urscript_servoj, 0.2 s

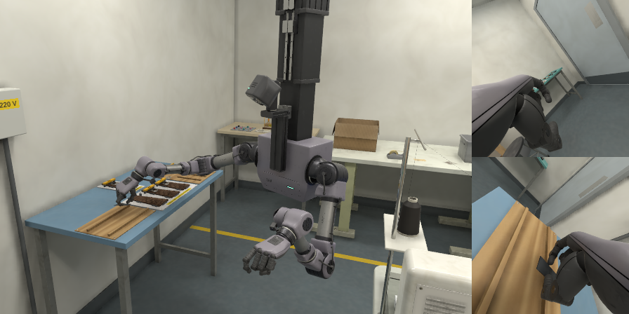R joints 8 65 97 53 -59 -2, 522 -611 54, 11 -25 -96, 99 12 8, 11, tips 15 27 109, 22 60 110, 5 46 62, -12 43 55, -28 41 50. L joints 18 11 131 7 -83 7, 547 301 131, 47 0 -88, -88 0 -47, 23, tips 15 -20 108, 23 -72 109, 5 -44 74, -11 -40 66, -27 -37 60. Torso joints 318. Base. Camera 1235 943 773, -66 -70 -28, -73 68 1
servoj([0.1393, 1.1415, 1.6955, 0.9215, -1.0287, -0.0429]) # right
rq_move(227) # right
set_thumb([0.015, 0.027, 0.109]) # right
set_index([0.022, 0.060, 0.110]) # right
set_middle([0.005, 0.046, 0.062]) # right
set_ring([-0.012, 0.043, 0.055]) # right
set_little([-0.028, 0.041, 0.050]) # right
servoj([0.3163, 0.1873, 2.2786, 0.1271, -1.4516, 0.1231]) # left
rq_move(194) # left
set_thumb([0.015, -0.020, 0.108]) # left
set_index([0.023, -0.072, 0.109]) # left
set_middle([0.005, -0.044, 0.074]) # left
set_ring([-0.011, -0.040, 0.066]) # left
set_little([-0.027, -0.037, 0.060]) # left
set_torso([0.318])
set_base([0.000, 0.000, 0.0000])

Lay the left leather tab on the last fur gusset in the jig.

servoj([0.0816, 1.1987, 1.7077, 0.9515, -0.9818, -0.0128]) # right
rq_move(255) # right
set_thumb([0.019, 0.041, 0.103]) # right
set_index([0.021, 0.048, 0.103]) # right
set_middle([0.005, 0.045, 0.062]) # right
servoj([0.2993, 0.1710, 2.2988, 0.1169, -1.4616, 0.1181]) # left
rq_move(193) # left
set_ring([-0.012, -0.040, 0.066]) # left
set_base([-0.020, -0.011, -0.0127])
